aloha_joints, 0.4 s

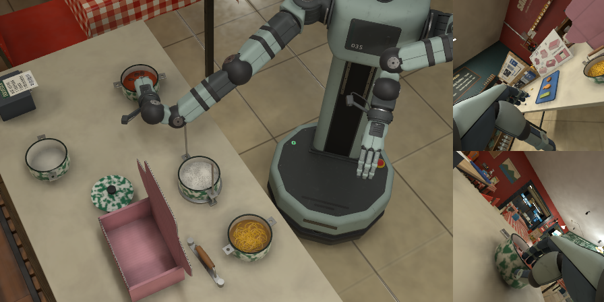R joints 76 25 -47 27 50 -85 69, 349 -665 55, -42 -26 -87, -75 -45 50, 21, tips 13 23 105, 18 56 105, 4 56 105, -10 56 102. L joints 135 13 63 108 65 22 3, 563 39 252, 37 0 -93, -93 1 -37, 81, tips 13 10 103, 18 -89 104, 3 -89 105, -11 -90 102. Torso joints 727. Base. Camera 1514 -81 1574, -55 -14 -82, -27 96 2
[2.357, 0.220, 1.095, 1.883, 1.127, 0.383, 0.053, 1.00, 0.013, 0.010, 0.103, 0.018, -0.089, 0.104, 0.003, -0.089, 0.105, -0.011, -0.090, 0.102, 1.335, 0.441, -0.820, 0.478, 0.870, -1.477, 1.201, 0.26, 0.013, 0.023, 0.105, 0.018, 0.056, 0.105, 0.004, 0.056, 0.105, -0.010, 0.056, 0.102, 0.727, 0.000, 0.000, 0.000]

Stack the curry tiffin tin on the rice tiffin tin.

[2.356, 0.221, 1.095, 1.883, 1.127, 0.384, 0.053, 1.00, 0.013, 0.010, 0.103, 0.018, -0.089, 0.104, 0.003, -0.089, 0.105, -0.011, -0.090, 0.102, 1.308, 0.450, -0.815, 0.447, 0.834, -1.491, 1.244, 0.04, 0.013, 0.033, 0.105, 0.018, 0.046, 0.106, 0.004, 0.048, 0.105, -0.010, 0.049, 0.102, 0.727, 0.000, 0.000, 0.000]
